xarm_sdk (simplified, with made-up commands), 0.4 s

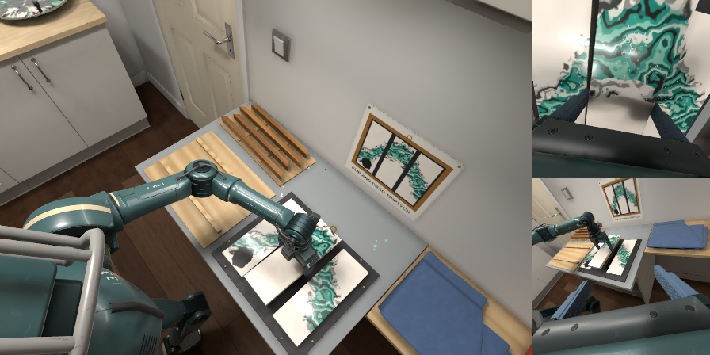R 323 -359 306, 57 67 -48, 71 -69 -12, 110. L 517 52 69, 0 0 -100, 25 -97 0, 103. Base. Camera 318 -192 958, 23 51 -83, 91 -41 -1
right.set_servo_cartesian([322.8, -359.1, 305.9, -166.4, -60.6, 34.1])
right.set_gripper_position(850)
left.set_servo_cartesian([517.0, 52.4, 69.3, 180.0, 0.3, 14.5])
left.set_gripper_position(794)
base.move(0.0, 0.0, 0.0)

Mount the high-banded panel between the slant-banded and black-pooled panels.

right.set_servo_cartesian([322.8, -359.0, 306.0, -166.4, -60.6, 34.1])
left.set_servo_cartesian([517.1, 50.3, 44.0, 179.9, 0.2, 15.8])
left.set_gripper_position(717)
base.move(-0.1, 0.0, 0.0)
